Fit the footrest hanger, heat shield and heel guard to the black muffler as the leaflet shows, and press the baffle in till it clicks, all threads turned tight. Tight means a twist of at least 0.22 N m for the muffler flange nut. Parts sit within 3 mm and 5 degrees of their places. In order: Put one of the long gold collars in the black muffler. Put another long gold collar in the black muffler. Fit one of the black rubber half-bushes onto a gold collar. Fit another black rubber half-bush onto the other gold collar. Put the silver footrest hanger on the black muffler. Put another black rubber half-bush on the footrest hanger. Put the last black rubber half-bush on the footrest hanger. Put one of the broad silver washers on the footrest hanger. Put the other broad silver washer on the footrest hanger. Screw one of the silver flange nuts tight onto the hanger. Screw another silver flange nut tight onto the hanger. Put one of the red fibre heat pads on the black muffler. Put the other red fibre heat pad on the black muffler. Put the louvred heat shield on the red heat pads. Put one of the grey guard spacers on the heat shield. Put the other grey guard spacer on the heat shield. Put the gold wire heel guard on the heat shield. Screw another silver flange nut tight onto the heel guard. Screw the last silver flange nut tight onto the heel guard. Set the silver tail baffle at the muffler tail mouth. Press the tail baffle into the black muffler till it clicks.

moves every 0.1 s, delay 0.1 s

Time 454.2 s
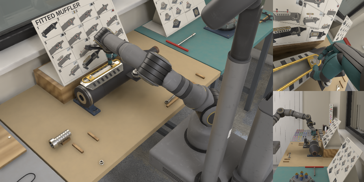C541 R474712542500600500526500596010t514523591i515555592m505536562e513653452

R498500478500494500500t500496500i499504500e521480496
R497501458500489500500
R496506443499486500500
R497511439499485500500
R497515440499485500500
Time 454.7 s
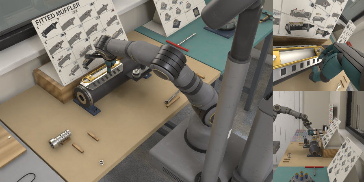C541 R473713527500600500513500599016t514520590i514559592m505536562e523644448

R497517441499485500500
R497519442499486500500
R497520442499486499500
R496520442499486499500
R496520441499486500500
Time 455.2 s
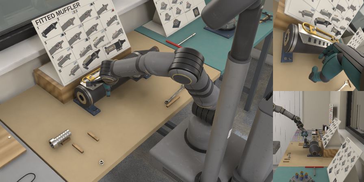C541 R471721499500600500490500600016t514520591i514559592m505536562e534640437

R496519441499486500500
R497519442499485500500
R497520442499485500500
R497520442499486500500
R497520442499486500500
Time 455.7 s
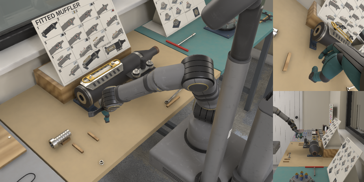C541 R469731472500600499468501595016t514520591i514559592m505536562e541640428

R496520442499486500500
R496520442499485500500e502504490
R496519443499486500500e499502496
R497516450499487500500e497502498
R498514459499490500500e497503497
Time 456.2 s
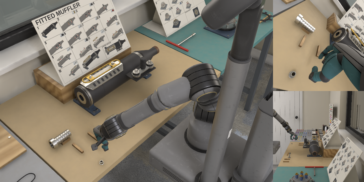C541 R467740446500600499448501585016t514520591i514559592m505536562e543642422

R499508475499493500500
hold
R500500499
R500500501
hold
R500501501
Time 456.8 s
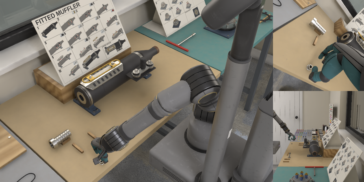C541 R466743437501600498441502581016t514520591i514559592m505536562e542643421

R501507502
R502514503501499500500e494506494
R503519504e492507494
R503520503501498501500e492509492
R502518503
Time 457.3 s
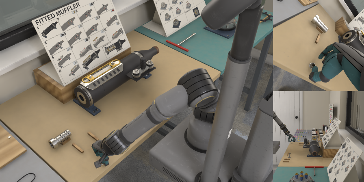C541 R467748437501600500440501580016t514520591i514559592m505536562e541645419

R501515501
R500509501500500500500
hold
hold
Rt500503500i500497500
Rt500505500i500495500
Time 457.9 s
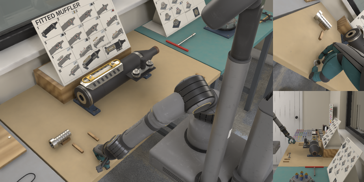C541 R467753438500600500440500580016t514520591i514559591m505536562e538648416

hold
Ri500495500
Rt500502500i500495500
Ri500495500
Rt500502500i500495500
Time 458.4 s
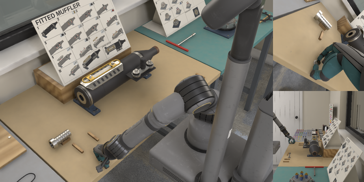C541 R467753438500600500440500580007t514525591i515552592m505536562e538648416

Rt500503500i500495500
Rt500499500i500499500
Rt501502498i501497498m500500499
Rt501503497i501496497m500500497
Rt501505498i501496498
Rm500500497
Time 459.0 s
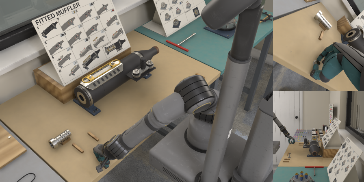C541 R467753438500600500440500580005t515525590i515549592m505536561e538648416

Rm500500497
hold
hold
R499490505m500500497
R498480512
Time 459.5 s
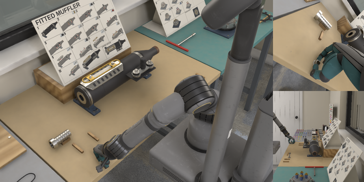C541 R467753438500600500440500580005t515525591i516549592m505536557e538648416

R495473529500498500500
R492471545500497500500
R490471557500497500500
R489471560500497500500
R489471561500497500500
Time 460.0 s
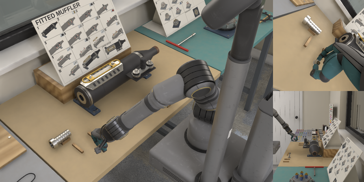C541 R465742451500600500437500578005t515525591i516549592m505536555e540641427

R489470560500496500500
R489470561500496500500
R489470560500497500500
R489470560500497500500
R489471560500497500500
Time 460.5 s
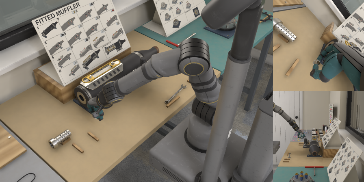C541 R460729478500600499433501574005t515525591i516550592m505536554e540635443

R489472561500496501500
R488474562501496501500
R489477563501496500500
R489482562500496500500
R491489554
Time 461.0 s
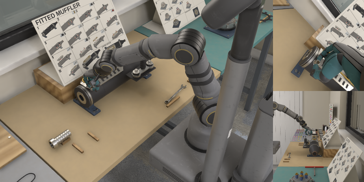C541 R455717506500600500429500571005t515525591i516549592m505536554e537636455

R493494542500497501500
R496497525
hold
hold
hold
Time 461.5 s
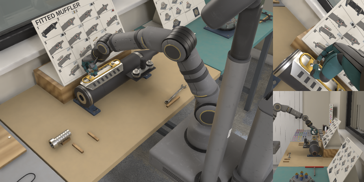C541 R452713522500600499427500568005t515525591i516549592m505536554e532639464

hold
R501501501
R501502501
R501504501
R501505500
R501506500
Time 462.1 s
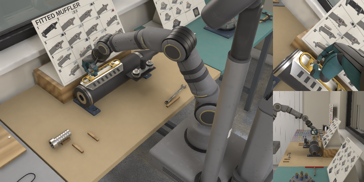C541 R452714522500600500427500568005t515525591i516549592m505536554e532639464

R500507500
R500507501
R500505501
R500500501
hold
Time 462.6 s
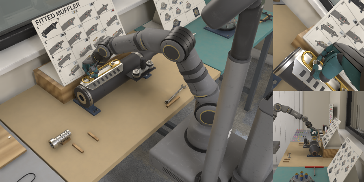C541 R452717522500600500427500568005t515525591i516549592m505536554e531639464

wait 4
Rt499504498m500501500
R501500500t500502499i500498499
R501501498t500499500i500501500m500499500
Rm500499500
R501501500t500497500i500502500
R504500508t500498500
R506500515t501500500i500501500
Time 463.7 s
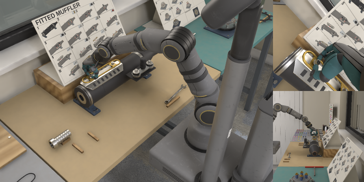C541 R452717522500600500426500568007t515524591i515551592m505536554e532639464

R502500511t500501500i500502500m500500501
R496500500m500500504
R490500493t499501500i499502500m500500505
R487500491m500500505
R485500491
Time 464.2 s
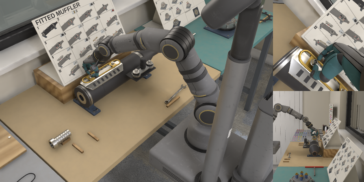C541 R452717524500600500427500568008t513524591i515553592m505536558e531640465

R484501489t505502500
R492501486t508503499
R501502484t510505498
R511501494m500500501
R515499503t500501499
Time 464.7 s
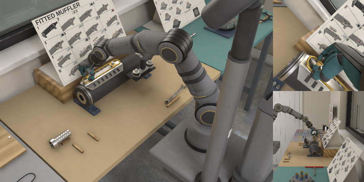C541 R449717519500600500426500568008t515525591i515554592m505536561e530640463

R514499509t498499500m500501501
R514500510m500501501
R517500511i500498499
R516501510i500496499
R503501512i501496499
